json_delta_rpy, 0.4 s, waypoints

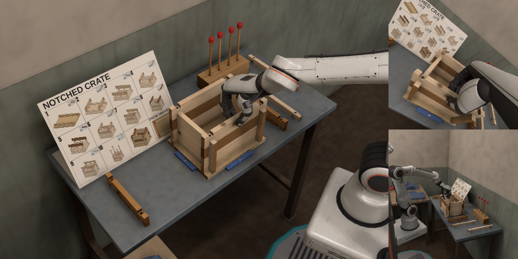R 507 22 978, 3 -1 -100, 93 -36 3, 10, tips 21 49 176, 33 80 178, 9 81 178, -14 60 80, -31 59 72. Base. Camera 133 920 1925, 35 -60 -72, -87 -50 0

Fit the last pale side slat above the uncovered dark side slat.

{"arm": {"position": {"x": 0.0, "y": 0.0, "z": -1.0}, "grip": 0.15, "thumb": {"thumb_x": -0.1, "thumb_y": -6.3, "thumb_z": 0.4}, "index": {"index_x": -0.1, "index_y": 6.7, "index_z": 0.2}, "middle": {"middle_x": 0.3, "middle_y": 6.3, "middle_z": 0.4}, "ring": {"ring_x": 0.2, "ring_y": -1.0, "ring_z": 1.7}, "little": {"little_x": 0.3, "little_y": -0.5, "little_z": 1.0}}, "base": {"forward": 0.1, "left": 0.0, "turn_left": 0.0}}
